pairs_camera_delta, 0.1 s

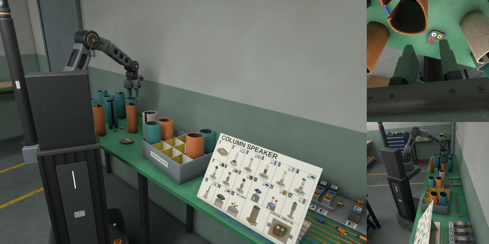R -329 -176 1638, -2 93 36, 97 11 -23, 34. Base. Camera 707, 2 -93 -36

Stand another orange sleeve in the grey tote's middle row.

position x=+0 y=+3 z=+3
